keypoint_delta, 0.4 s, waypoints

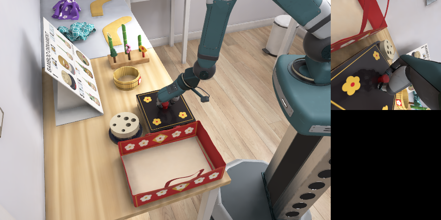R 0 704 727, -13 92 36, -95 -2 -30, 9, tips 15 29 124, 16 62 125, 7 44 63. Base. Camera 780, 0 71 70, 100 0 0

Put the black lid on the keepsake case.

R498509504493499497510500503t500501500i500499500m500500500 B500500500
